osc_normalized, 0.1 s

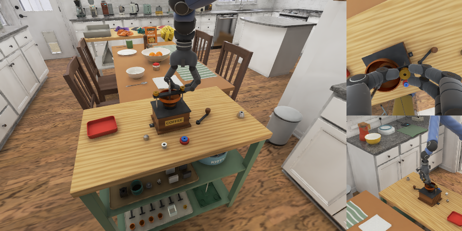R 780 -76 173, -1 0 -100, -13 -99 0, 18, tips 0 -22 159, 15 19 159, -15 18 160. Base. Head -3 38. Camera 142 -7 525, 79 -3 -62, -4 -100 0

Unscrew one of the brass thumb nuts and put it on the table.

[0.005, 0.003, -0.001, 0.000, -0.001, -0.253, 0.75, 0.000, 0.000, 0.000, 0.000, 0.000, 0.000, 0.000, 0.000, 0.000, 0.000, 0.000, 0.000, 0.000, 0.000]
